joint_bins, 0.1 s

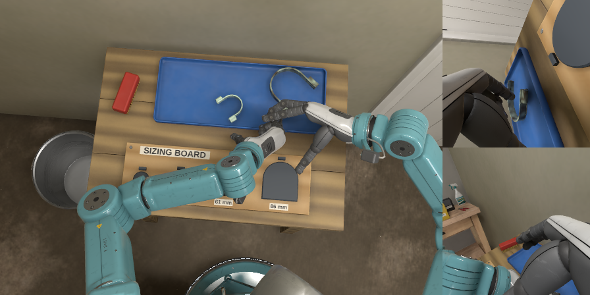R joints 58 30 -36 110 90 -67 40, 449 -7 262, -46 68 -57, 81 58 5, 96, tips 15 -12 123, 21 106 124, 4 106 125. L joints 55 24 -67 113 13 -72 -2, 526 37 66, 56 28 -78, -43 90 1, 70, tips 15 12 123, 15 -101 125, 6 -44 74. Torso joints 263. Base. Camera 213 87 1221, 22 3 -98, 9 -100 -1

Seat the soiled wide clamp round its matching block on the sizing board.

128 128 128 128 128 128 128 255 128 128 128 128 128 128 128 128 128 133 111 130 104 122 127 133 187 128 128 128 128 128 128 128 128 128 128 128 128 128
